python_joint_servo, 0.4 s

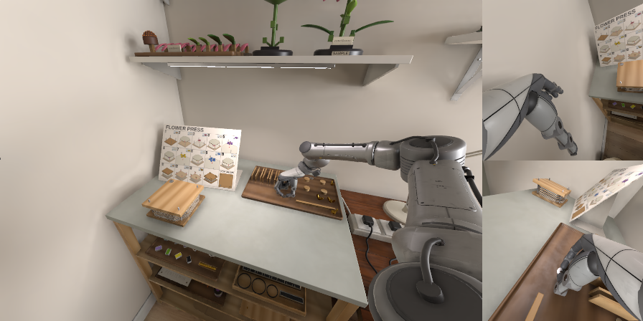R joints 59 85 -76 84 137 -50 -50, 586 -496 11, -16 16 -98, 71 70 0, 3, tips 17 37 122, 18 65 124, 7 47 71, -11 44 63. L joints 101 84 -70 97 -89 79 -142, 604 301 379, 0 0 -100, -100 0 0, 104, tips 9 10 133, 25 -112 135, 6 -113 135, -11 -113 131. Torso joints 685. Base. Head -27 30. Camera 136 -42 559, 77 -39 -51, -45 -89 0
right.servo_j([1.031, 1.485, -1.329, 1.464, 2.386, -0.872, -0.881])
right.gripper.move(0.003)
right.move_thumb(0.017, 0.037, 0.122)
right.move_index(0.018, 0.065, 0.124)
right.move_middle(0.007, 0.047, 0.071)
right.move_ring(-0.011, 0.044, 0.063)
left.servo_j([1.763, 1.460, -1.226, 1.687, -1.555, 1.385, -2.484])
left.gripper.move(0.104)
left.move_thumb(0.009, 0.010, 0.133)
left.move_index(0.025, -0.112, 0.135)
left.move_middle(0.006, -0.113, 0.135)
left.move_ring(-0.011, -0.113, 0.131)
torso.move(0.685)
base.move(0.000, 0.000, 0.000)
head.move(-0.467, 0.528)

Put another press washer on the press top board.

right.servo_j([1.056, 1.514, -1.316, 1.491, 2.377, -0.897, -0.846])
right.gripper.move(0.000)
right.move_thumb(0.017, 0.041, 0.121)
right.move_index(0.019, 0.061, 0.122)
right.move_middle(0.007, 0.048, 0.071)
right.move_ring(-0.011, 0.046, 0.062)
